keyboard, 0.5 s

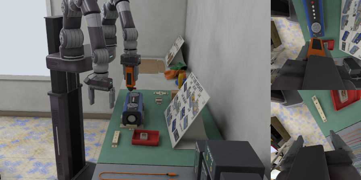R -150 487 1197, 0 100 1, 92 0 -39, 94. L -19 420 1397, 2 100 2, 92 -1 -38, 46. Base. Camera 697, 0 33 94, 100 -1 0

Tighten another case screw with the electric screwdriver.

L> a8 w1 x10
